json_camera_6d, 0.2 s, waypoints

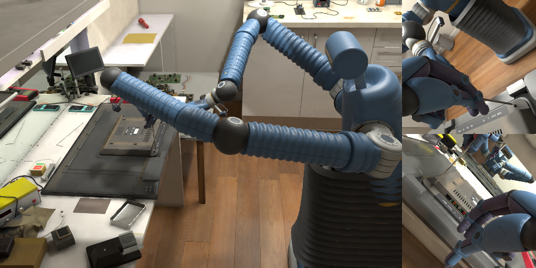R -57 -15 1697, -31 82 49, -95 -25 -19, 35, tips 15 17 144, 24 66 142, 7 66 142, -8 32 70. L -210 -37 1565, 0 74 67, -98 12 -14, 0, tips 17 -51 143, 24 -36 140, 6 -46 142, -9 -36 58. Camera 952, -3 -85 -52
{"right": {"position": [-0.057, -0.015, 1.697], "rotation": [0.034, 0.521, -0.853, -0.949, -0.252, -0.192], "gripper": 0.035, "thumb": [0.015, 0.017, 0.144], "index": [0.024, 0.066, 0.142], "middle": [0.007, 0.066, 0.142], "ring": [-0.008, 0.032, 0.070]}, "left": {"position": [-0.210, -0.037, 1.565], "rotation": [0.186, 0.663, -0.725, -0.983, 0.123, -0.140], "gripper": 0.000, "thumb": [0.017, -0.051, 0.143], "index": [0.024, -0.036, 0.140], "middle": [0.006, -0.046, 0.142], "ring": [-0.009, -0.036, 0.058]}}

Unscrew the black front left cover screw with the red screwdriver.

{"right": {"position": [-0.057, -0.016, 1.698], "rotation": [0.038, 0.521, -0.852, -0.947, -0.253, -0.197], "gripper": 0.035, "thumb": [0.015, 0.017, 0.144], "index": [0.024, 0.066, 0.142], "middle": [0.007, 0.066, 0.142], "ring": [-0.008, 0.031, 0.070]}, "left": {"position": [-0.210, -0.040, 1.564], "rotation": [0.110, 0.667, -0.737, -0.994, 0.081, -0.076], "gripper": 0.000, "thumb": [0.016, -0.075, 0.134], "index": [0.018, -0.028, 0.135], "middle": [0.004, -0.025, 0.130], "ring": [-0.009, -0.036, 0.058]}}
